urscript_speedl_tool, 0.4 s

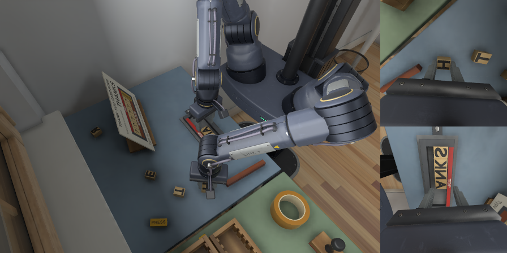R 59 773 573, 0 100 -1, -77 0 -64, 48. L 63 821 353, 1 100 0, -99 1 11, 33. Base. Camera 849, 1 81 59, 100 -1 0

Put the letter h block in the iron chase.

speedl(in_tool([-0.030, 0.114, -0.030, 0.01, 0.00, -1.46]), a=5) # right
rq_move(144) # right
speedl(in_tool([0.000, 0.000, 0.000, 0.00, 0.00, 0.00]), a=5) # left
rq_move(255) # left
set_base([0.000, 0.000, 0.000])
